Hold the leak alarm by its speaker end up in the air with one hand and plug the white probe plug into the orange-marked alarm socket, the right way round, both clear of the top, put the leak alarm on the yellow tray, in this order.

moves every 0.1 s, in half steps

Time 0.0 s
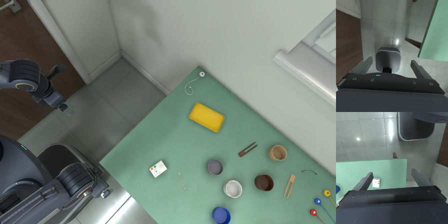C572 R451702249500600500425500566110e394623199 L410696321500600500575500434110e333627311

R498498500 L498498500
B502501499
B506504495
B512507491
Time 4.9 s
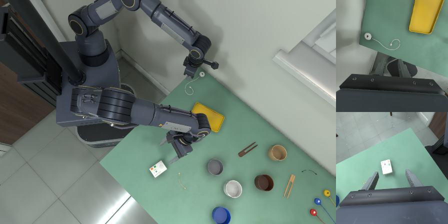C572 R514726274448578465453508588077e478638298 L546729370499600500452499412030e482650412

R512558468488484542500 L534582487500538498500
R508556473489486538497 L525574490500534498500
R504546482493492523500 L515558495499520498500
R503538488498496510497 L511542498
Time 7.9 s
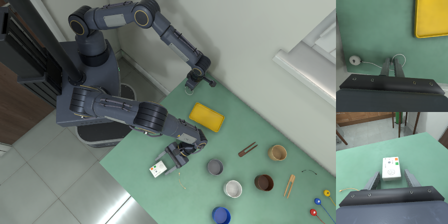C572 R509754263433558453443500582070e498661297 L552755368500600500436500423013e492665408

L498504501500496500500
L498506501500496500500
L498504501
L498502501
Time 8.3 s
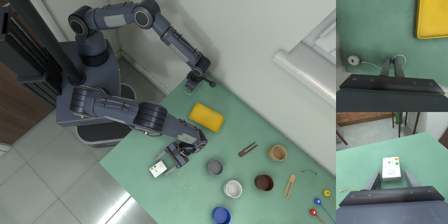C572 R509754263433558453443500582070e498661297 L552756368500600500438500422013e492666407

L500502502
L500504502
hold
L498498501
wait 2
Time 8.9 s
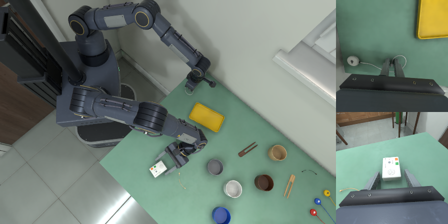C572 R509754263433558453443500582070e498661297 L552757368500600500438500422013e492666407

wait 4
L500498500
R498498501500500500460 L500498500500500500487
R498498501500500500460
R498498501500500500460
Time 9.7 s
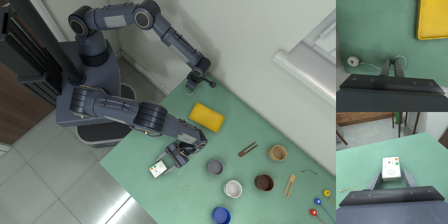C572 R509754263433558453443500582054e498661297 L553757368500600500438500422007e492667407

R498498501500500500460
R500498502500500500460
R500498502500500500490
R498498501500500500490
R498498501500500500490
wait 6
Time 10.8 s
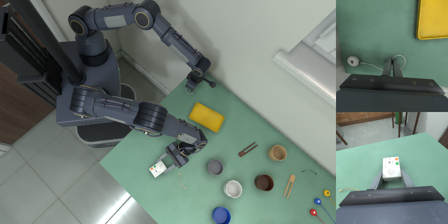C572 R509754263433558453443499582049e498661297 L553757368500600500438500422006e492667407

R499474504 L499480504
R500450508499502498500 L501458506
R502434517501512488500 L503436507497492495500
R503430521503524478500 L502422509496482493500
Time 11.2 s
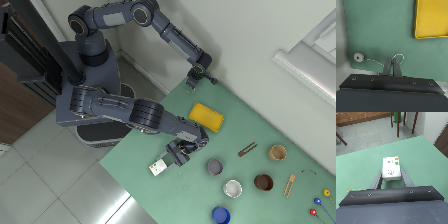C572 R510747265433559454444501583049e494654298 L553751368500600500438500421006e490662408

R506428528505534472500 L503412513496476491500
R508428535505540470500 L506406518494472490500
R511428542505544470500 L509402521492470490500
R512432544506544475500 L509404521492472492500
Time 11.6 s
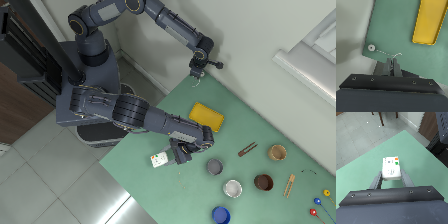C572 R512730272439576477473508596049e482643297 L555729372509599496457500410006e484651413

R513434548507544477500 L511404523492472492500
R514438553507546477500 L511406523492472490500
R513438557509548480500 L509404523490472489500
R513436557510548482500 L506404518490472491500
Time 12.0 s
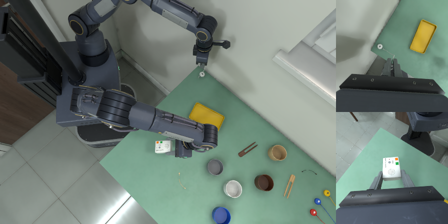C572 R515718282448586498505505600049e473636297 L557711376516598492475497403006e477643417

R517434558512548484500 L501402504489472493500
R515436557513546487500 L495406486489474493500
R517436558513548489500 L488414464488472491500
R516436555514548491500 L480428444488472491500
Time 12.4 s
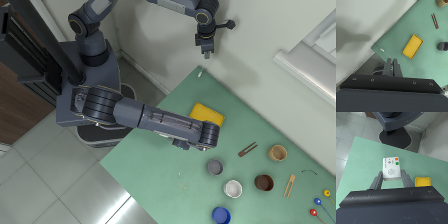C572 R520702296464590525544492589049e466631297 L557688373525596488498488401006e472638416

R517434558518550492500 L478438427487472493500
R518434556520548494500 L482450420487474493500
R518434556521546497500 L485462414485474492500
R518434556521546497500 L484472410485474492500
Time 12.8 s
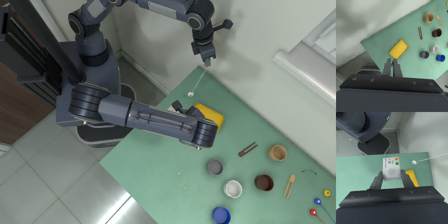C572 R524688308482586548573478565049e458628298 L553676356533593485518478404006e469638406

R521440550521542499500 L476478410487478495500
R524446545520536501500 L467484414489484495500
R527460535514524501500 L458496433493492496500
R523474526508512500500 L451504454
